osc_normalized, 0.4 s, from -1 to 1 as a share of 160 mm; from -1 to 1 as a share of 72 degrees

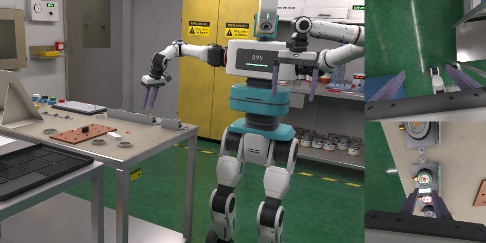R 196 -554 91, -8 -30 -95, 96 -27 1, 42. L 382 219 271, 0 0 -100, 0 -100 0, 128. Base. Camera 1797 489 512, -86 -45 -25, -47 88 5

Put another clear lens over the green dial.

[-0.010, 0.061, -0.119, 0.000, 0.000, 0.000, 0.43, 0.000, 0.000, 0.000, 0.000, 0.000, 0.000, -1.00, 0.000, 0.000, 0.000]
